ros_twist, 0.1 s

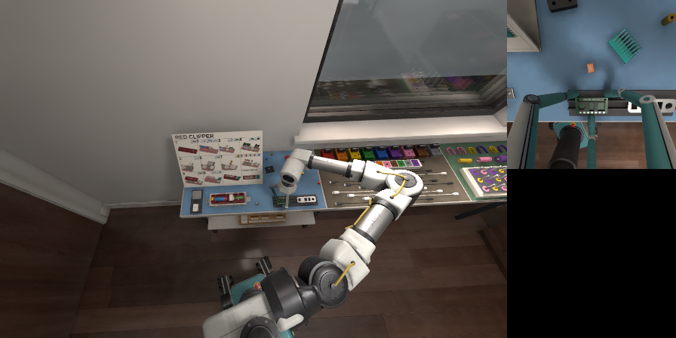R 402 -318 16, 0 0 -100, -76 -65 0, 57, tips 0 -35 199, 30 17 199, -30 17 199. Base. Head -22 60. Camera 100 -35 1009, 46 -19 -87, -38 -92 0

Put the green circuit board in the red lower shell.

twist: {linear: {x: 0.000, y: 0.000, z: 0.000}, angular: {x: 0.00, y: 0.00, z: 0.00}}
gripper: {position: 0.049}
thumb: {thumb_x: 0.000, thumb_y: 0.010, thumb_z: 0.000}
index: {index_x: -0.010, index_y: -0.005, index_z: 0.000}
middle: {middle_x: 0.010, middle_y: -0.005, middle_z: 0.000}
cmd_vel: {linear: {x: 0.000, y: 0.000}, angular: {z: 0.00}}
head: {pan: 0.00, tilt: 0.00}
